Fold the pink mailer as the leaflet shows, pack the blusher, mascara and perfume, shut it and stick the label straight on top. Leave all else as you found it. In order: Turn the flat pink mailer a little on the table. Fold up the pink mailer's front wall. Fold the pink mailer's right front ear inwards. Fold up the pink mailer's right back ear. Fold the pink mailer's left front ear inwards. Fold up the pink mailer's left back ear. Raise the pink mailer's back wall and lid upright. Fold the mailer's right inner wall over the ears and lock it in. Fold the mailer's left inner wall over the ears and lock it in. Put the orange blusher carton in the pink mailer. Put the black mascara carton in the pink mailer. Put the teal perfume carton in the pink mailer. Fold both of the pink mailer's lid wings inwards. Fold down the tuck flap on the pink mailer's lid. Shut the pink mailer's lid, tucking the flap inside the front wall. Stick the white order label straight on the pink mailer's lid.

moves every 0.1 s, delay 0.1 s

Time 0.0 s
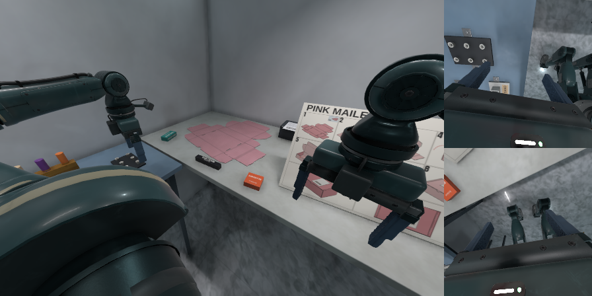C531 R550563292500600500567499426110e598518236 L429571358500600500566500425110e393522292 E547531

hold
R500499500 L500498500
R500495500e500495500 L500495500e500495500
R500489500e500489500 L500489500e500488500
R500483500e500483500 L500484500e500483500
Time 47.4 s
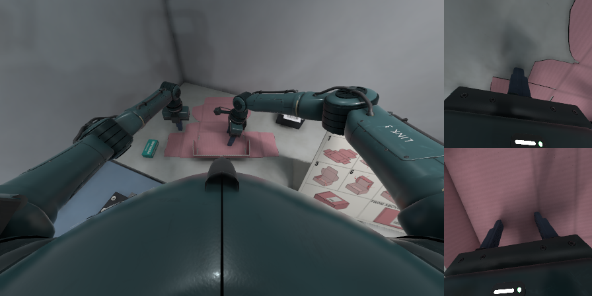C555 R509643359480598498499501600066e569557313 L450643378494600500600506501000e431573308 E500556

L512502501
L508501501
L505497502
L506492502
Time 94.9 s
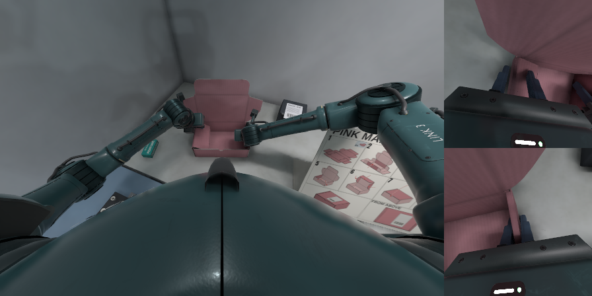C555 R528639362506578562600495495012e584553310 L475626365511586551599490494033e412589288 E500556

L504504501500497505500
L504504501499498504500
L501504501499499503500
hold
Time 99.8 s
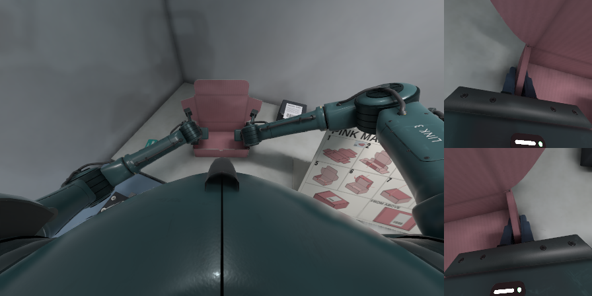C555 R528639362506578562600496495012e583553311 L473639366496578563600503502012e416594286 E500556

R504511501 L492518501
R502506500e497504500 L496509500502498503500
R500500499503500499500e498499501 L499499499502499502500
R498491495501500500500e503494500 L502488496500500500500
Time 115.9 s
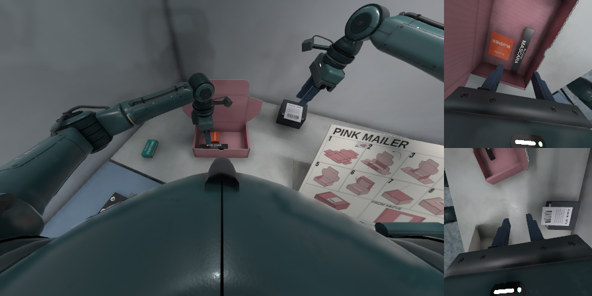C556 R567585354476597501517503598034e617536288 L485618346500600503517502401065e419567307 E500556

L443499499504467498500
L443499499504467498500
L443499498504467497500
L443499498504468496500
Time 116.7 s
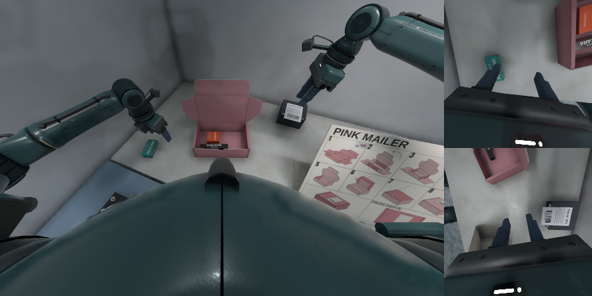C556 R568585354476597501517503598034e617536288 L439618346502599516589505455072e385566282 E500556

L465521499503477496500
L473517500502482497500
L485511500501489498500
L494505500
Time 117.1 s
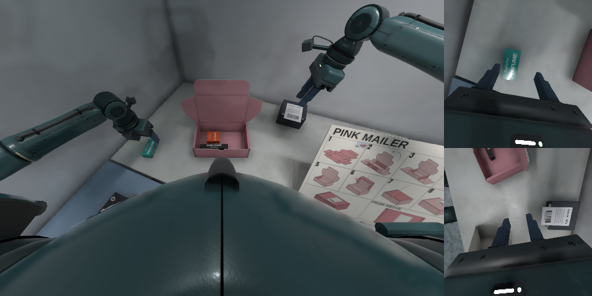C555 R568585354476597501517503598034e617536288 L424625346502598520599500486072e379565273 E500556

hold
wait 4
L501500500
hold
hold
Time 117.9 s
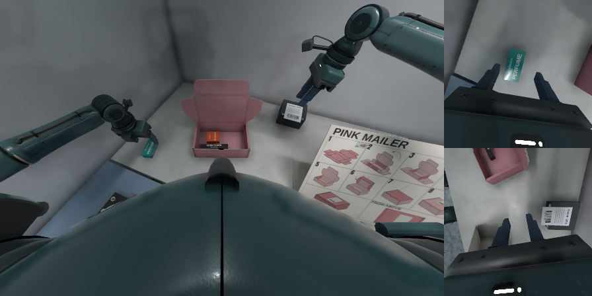C556 R568585354476597501517503598034e617536288 L423627346502598520599500490072e379565272 E500556

hold
L498505500
L496512501
L495519501
L494522501500501500500
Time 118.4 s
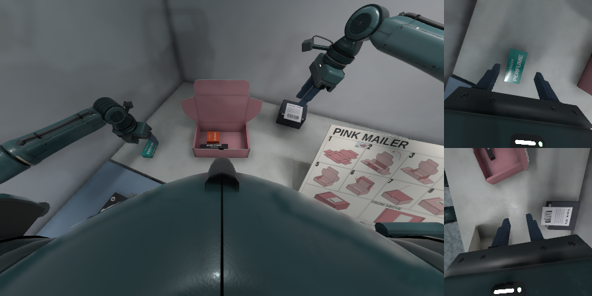C556 R568585354476597501517503598034e617536288 L422630346502598520599500490072e379566272 E500556

L496522500
L498520500
L500515499
L500510500
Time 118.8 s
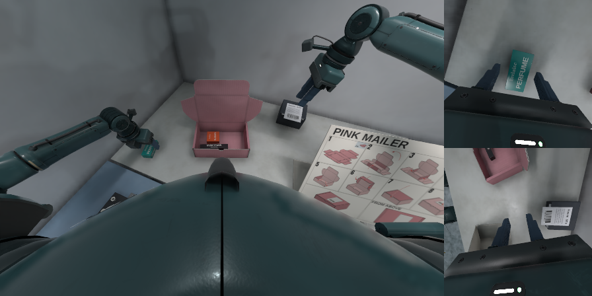C556 R568585354476597501517503598034e617536288 L420639346503598520599500489072e380569272 E500556

hold
hold
L500500500
L500500500500500500497
hold
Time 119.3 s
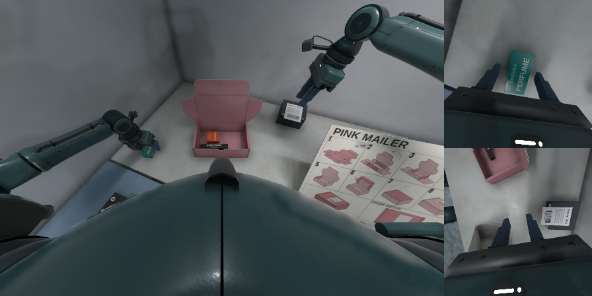C556 R568585354476597501517503598034e617536288 L420641346503598520599500489072e381570272 E500556

L500500500500500500497
hold
L500500500500500500497
hold
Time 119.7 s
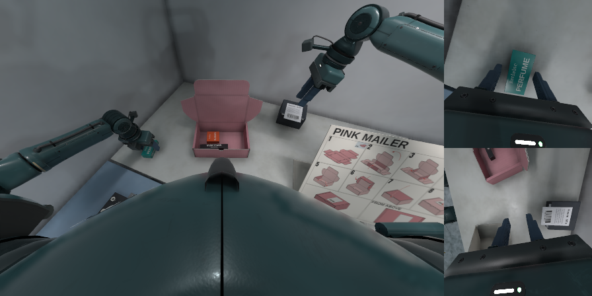C556 R568585354476597501517503598034e617536288 L420641346503598520599500489066e381570272 E500556

L500500500500500500497
hold
L500500500500500500497
hold
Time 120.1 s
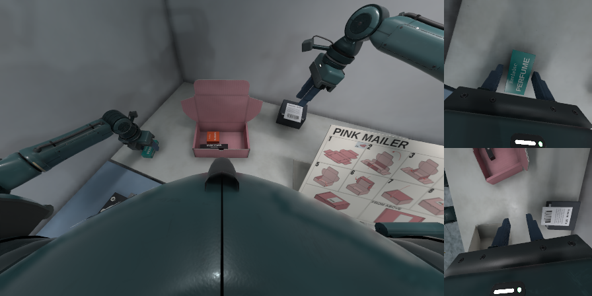C556 R568585354476597501517503598034e617536288 L420641346503598520599500489060e381570272 E500556

L500500500500500500497
hold
L500500500500500500497
hold
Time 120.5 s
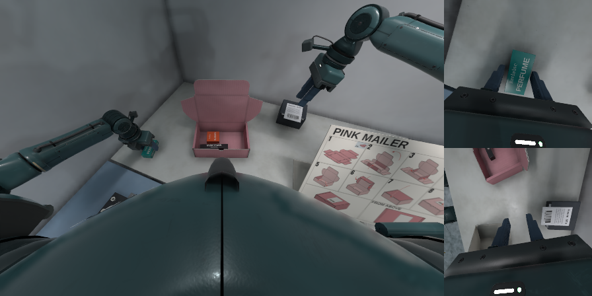C556 R568585354476597501517503598034e617536288 L420641346503598520599500489054e381570272 E500556

L500500500500500500497
hold
L500500500500500500497
hold
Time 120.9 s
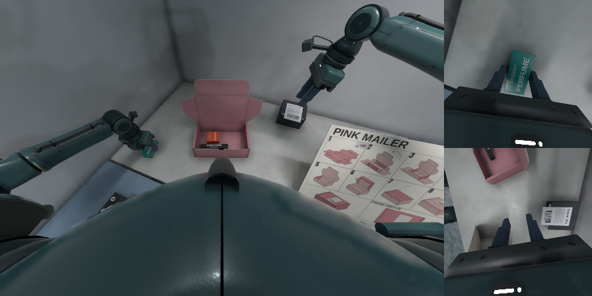C556 R568585354476597501517503598034e617536288 L420641346503598520599500489048e381570272 E500556

L500500500500500500497
hold
L500500500500500500497
hold
hold
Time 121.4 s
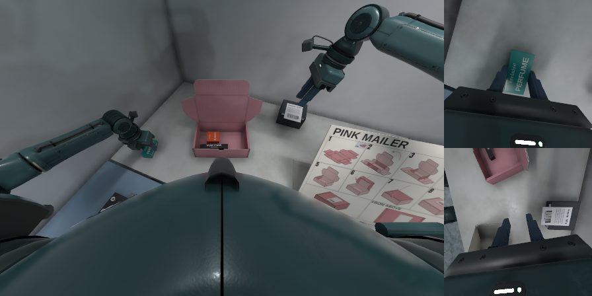C556 R568585354476597501517503598034e617536288 L420641346503598520599500489042e381570272 E500556

hold
L500497500
L502492500
L503486500
L504482500
L505481500
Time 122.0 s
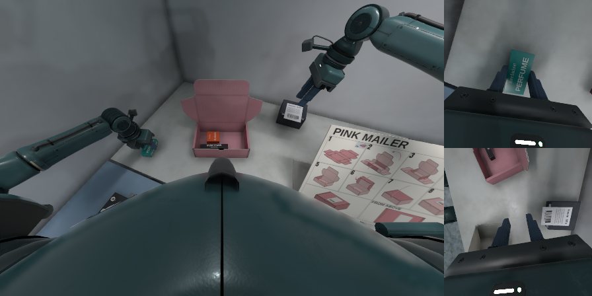C556 R568585354476597501517503598034e617536288 L421638346503598520599500489042e380569272 E500556

L505483500
L503489500
hold
L500498500
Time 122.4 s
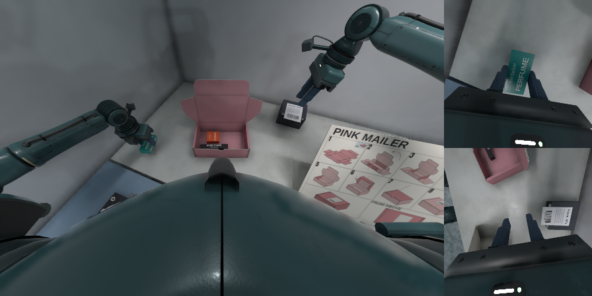C556 R568585354476597501517503598034e617536288 L423631346502598520599500489042e380567272 E500556

hold
hold
L508496501
L517491502500499500500
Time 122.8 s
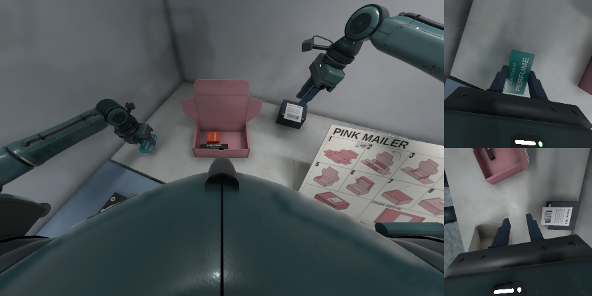C556 R568585354476597501517503598034e617536288 L423630346503598520599500489042e380567272 E500556

L529484503e509501516
L539479503500499500500
L544477504500499500500
L545479504500498500500
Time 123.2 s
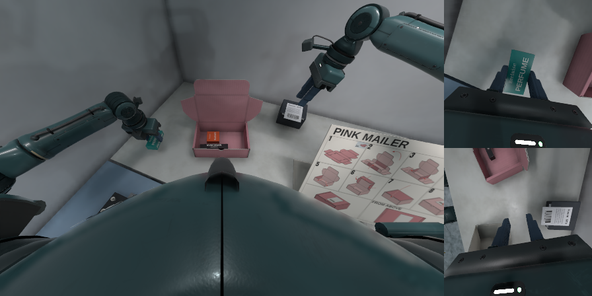C556 R568585354476597501517503598034e617536288 L434624347502598521600500490042e383568278 E500556

L542485505
L540491506500499500500
L543496507500498500500
L549499508500498500500
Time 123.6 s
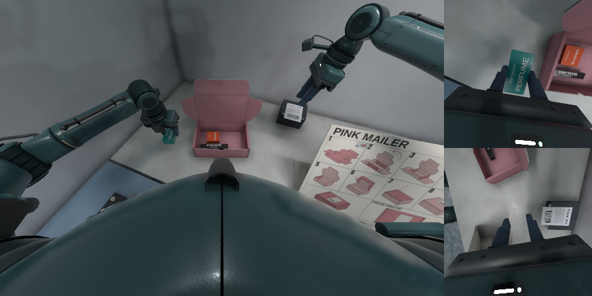C556 R568585354476597501517503598034e617536288 L452617349502598521600500492042e394571289 E500556

L553500509500498500500
L553499510
L554500509500498500500e545501523
L554499509501498500500e546498521
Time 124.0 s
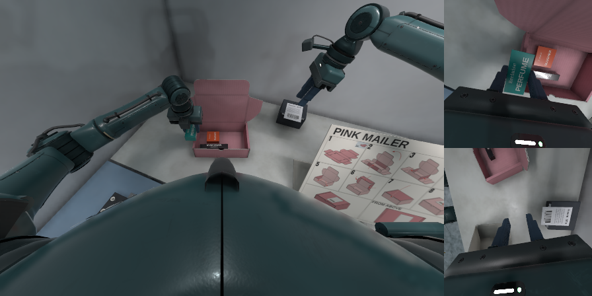C556 R568585354476597501517503598034e617536288 L474617352501598520600500495042e411574299 E500556

L554499509501498500500
L554499509
L553500509500499499500
L551502509500499499500
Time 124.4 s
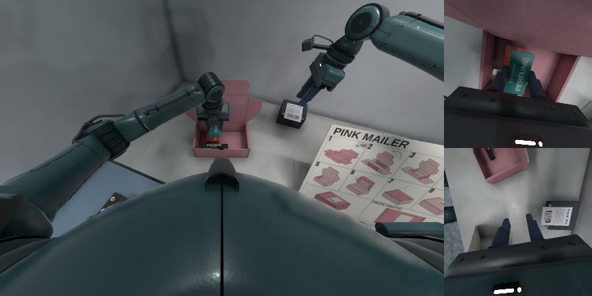C556 R568585354476597501517503598034e617536288 L497617356500598521600500498042e432573307 E500556

L542509507
L530517505
L516526503
L506530501500499500500
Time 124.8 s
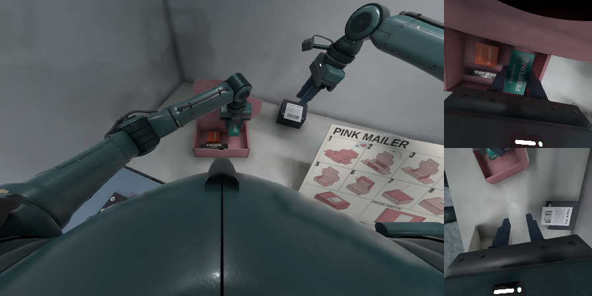C556 R567585354476597501517503598034e617536288 L515620359500598521600500499042e450572308 E500556

L501532501
L500531500e504508495
L499525500e502505496
L500517500
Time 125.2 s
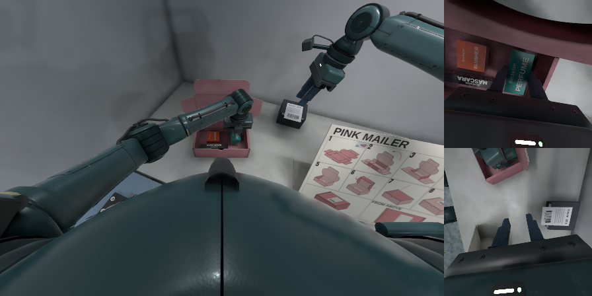C556 R568585354476597501517503598034e617536288 L517634359500598521600500500042e455575305 E500556

L500511500
L500507500
L500503500
hold
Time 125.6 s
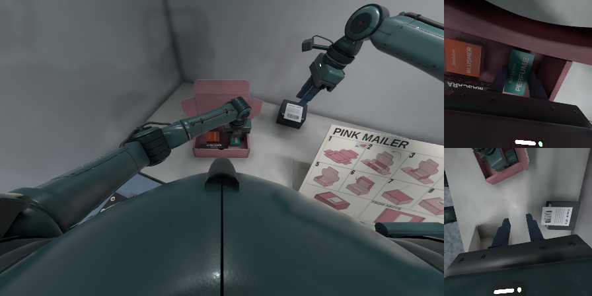C556 R568585354476597501517503598034e617536288 L517639359500598521600500500042e456577304 E500556

hold
L500500500
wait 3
L500500500500500500512
hold
hold
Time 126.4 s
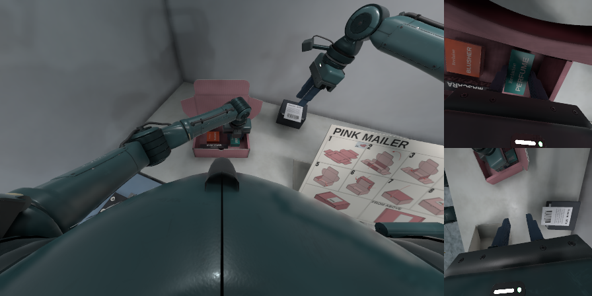C556 R568585354476597501517503598034e617536288 L517639359500598521600500500048e456577304 E500556

hold
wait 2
L500497500
L501491500
L501480500
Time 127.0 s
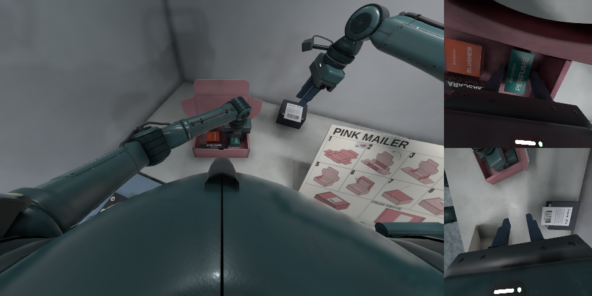C556 R568585354476597501517503598034e617536288 L517638359500598521600500500054e455577304 E500556

L500467500
L499458499500502500497
L497460498499506500500
L494464497498512500497
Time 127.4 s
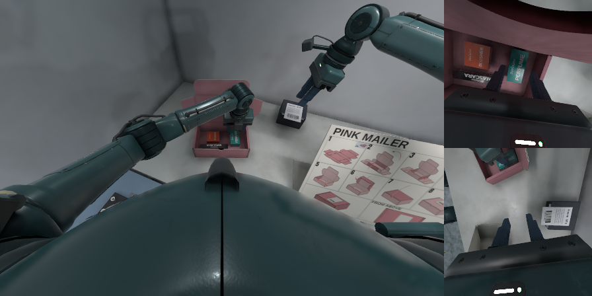C556 R568585354476597501517503598034e617536288 L517624359501598521600500498051e453573307 E500556

L489467495497522501500
L485468492496531501497e476484509
L482469491496536501500
L481472493496537500497
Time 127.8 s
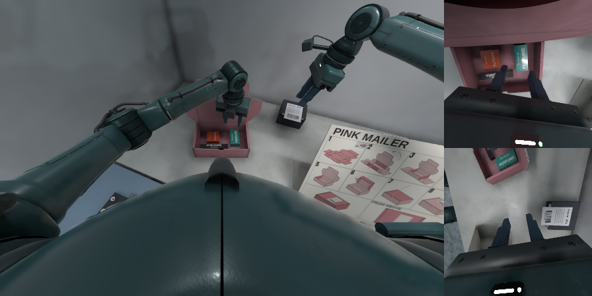C556 R568585354476597501517503598034e617536288 L512610356506599516593500463045e445568310 E500556

L482476497497535499500
L482477501498534499497
L480477506499536498500
L478476509499538497497
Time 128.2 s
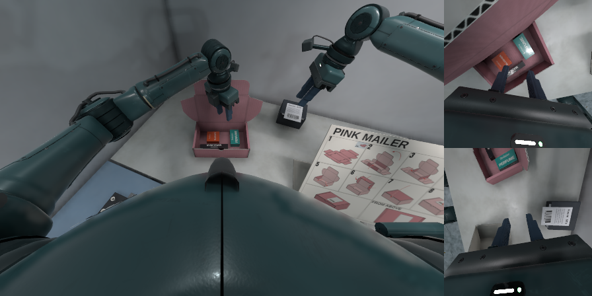C556 R568585354476597501517503598034e617536288 L504599355512599507561498421039e435562312 E500556

L476475511500539496500
L477476510501537495500
L480478509501533495500
L483482508501528495500
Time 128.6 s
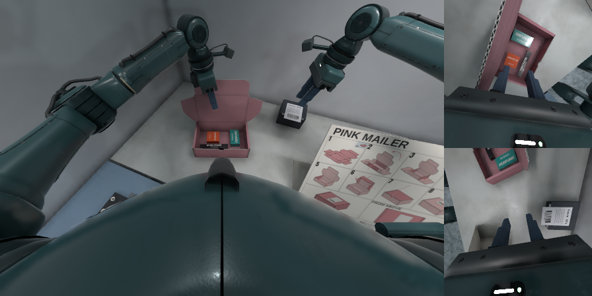C556 R568585354476597501517503598034e617536288 L494589360520598498511496401036e428556313 E500556

L487487506501521496500
L491492504501514498500
L496496502501507499500
hold
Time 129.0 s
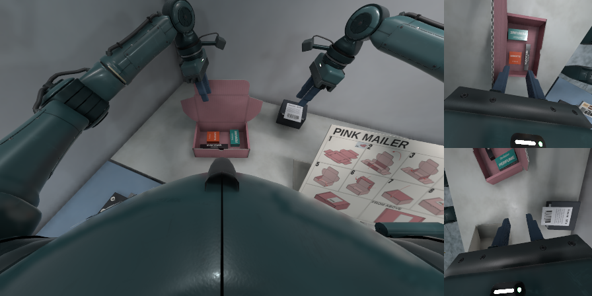C556 R568585354476597501517503598034e617536288 L489584362523597493483497402036e426552313 E500556

hold
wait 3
L500500499
hold
L499500500
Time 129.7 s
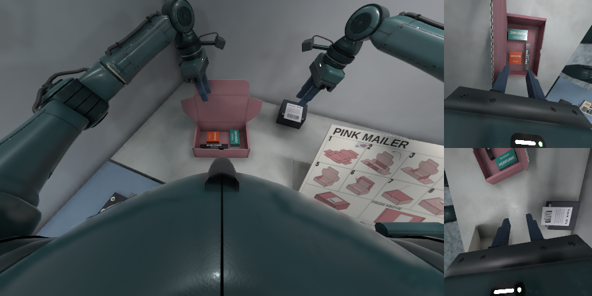C556 R568585354476597501517503598034e617536288 L489584362523597493483497402036e426552313 E500556

hold
hold
B499501503
B497503516
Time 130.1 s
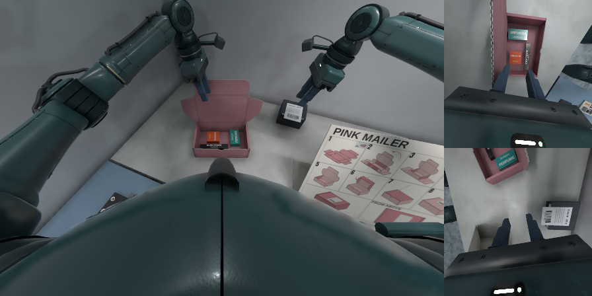C556 R568585354476597501517503598034e617536287 L489584362523597493483497402036e426552313 E500556

B495507534
B492510548
B491511550
B492509543
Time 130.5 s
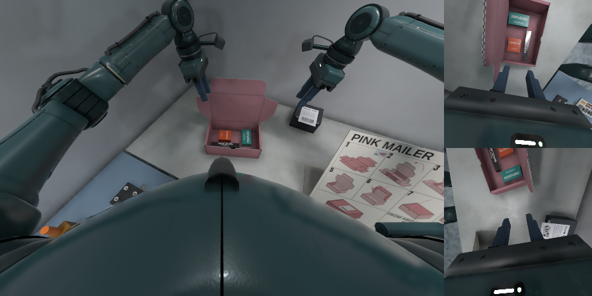C556 R567585354476597501517503598034e619536285 L489584362523597493483497402036e428552315 E500556

B496505526
hold
hold
hold
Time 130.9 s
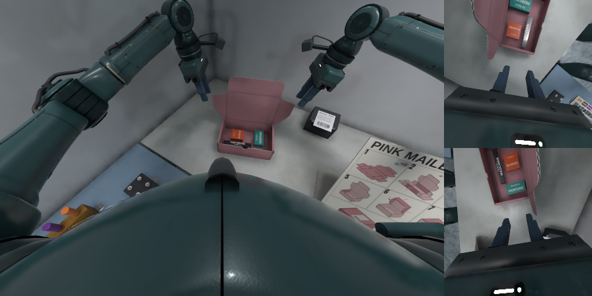C556 R568585354476597501517503598034e617536288 L489584362523597493483497402036e426552313 E500556

hold
hold
hold
hold
R501501505 L502501509
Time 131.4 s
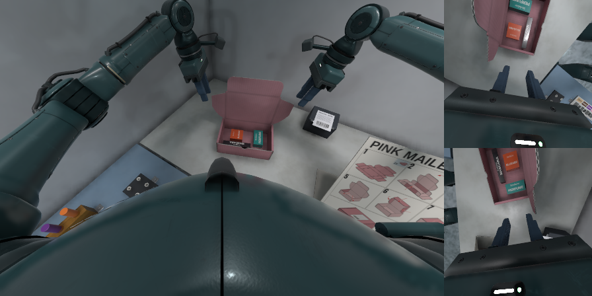C556 R568585354476597501517503598034e617536288 L489584362523597493483497402036e426552313 E500556

R502501511501500500500 L504501520
R503503518 L507502531501500500500
R503504522501500500500 L509504537
R501509520502500500500 L510510534502500499500
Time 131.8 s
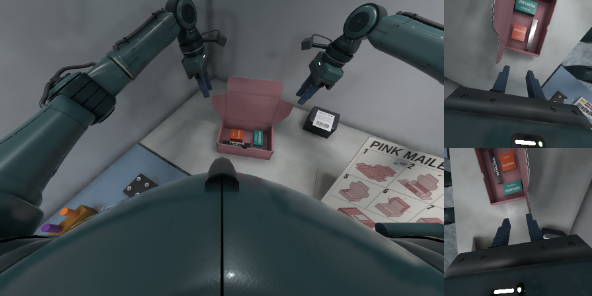C556 R568585358476597502517503598034e615536290 L490584369523597493483497402036e433549315 E500556

R498516515 L510517526
R496524509 L509524514
R494530504 L508529504
R493527502 L506528500
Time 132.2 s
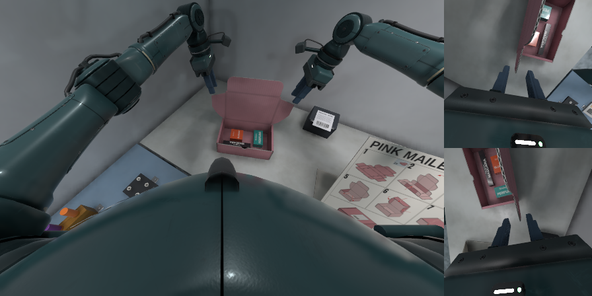C556 R568592365476597503517501598034e611539294 L495591380524597494482499402036e447545316 E500556

R494521501500500500466 L505522499500500500464
R497513500 L503514499
R499507500 L502507500
R499503500
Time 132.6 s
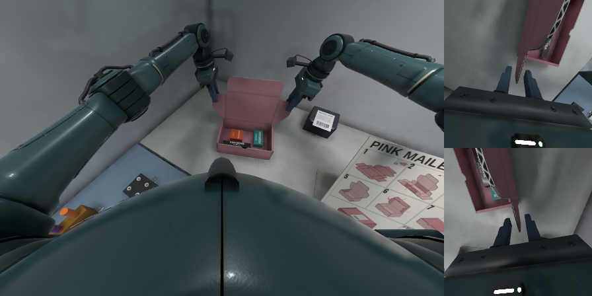C556 R566601365476597503517501598025e610543295 L497600380524597494482499402023e450550315 E500556

hold
R500500499500503500500e502495499 L500500499500497500500
R499500498500507500500e503495498 L500500498500493500500
R498500495501516500500 L500500494500484501500
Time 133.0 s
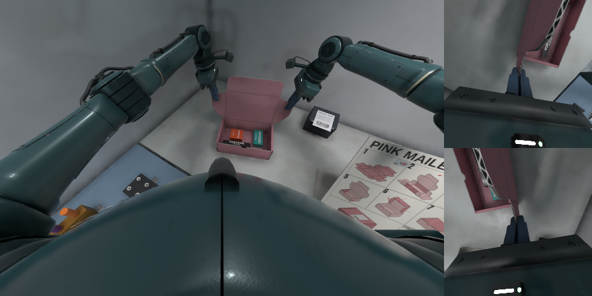C556 R565602365476597503519502598002e610543295 L497601380524597495484499401002e449550315 E500556

R497500492501526500500 L501500491500473501500
R495500490501534500500 L502501488500466500500
R493501489501538500500 L503501487500463500500e475514495
R491501489501539501500 L505501486500461500500
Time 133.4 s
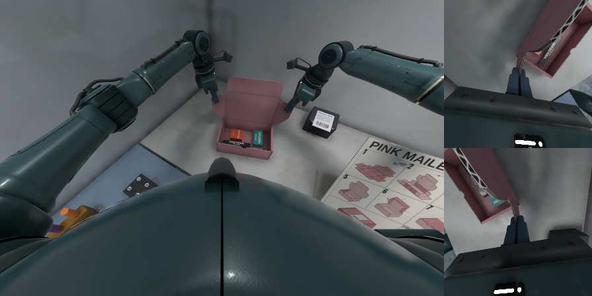C555 R564602362479597512551500586002e614542291 L497601377524597505519501402002e439557314 E500556

R490502489502539501500 L506501486501460500500
R489502490503539501500e501498499 L507502487501460499500
R488503491504539502500e498499502 L508503488502460498500
R488504492505538502500e496500505 L508503489503462497500
